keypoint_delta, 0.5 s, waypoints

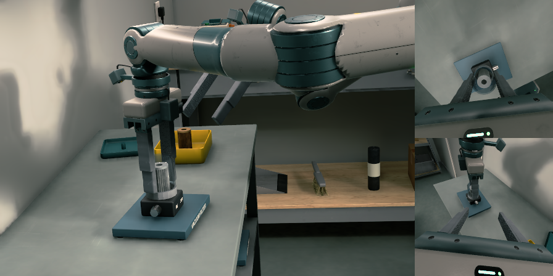R -33 352 1382, -58 65 -49, -65 0 76, 89. L -120 438 1228, 0 100 0, 48 0 88, 57. Camera 520, -2 28 96, 100 7 0

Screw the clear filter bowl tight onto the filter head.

R501500499 L501499501508500510494499484
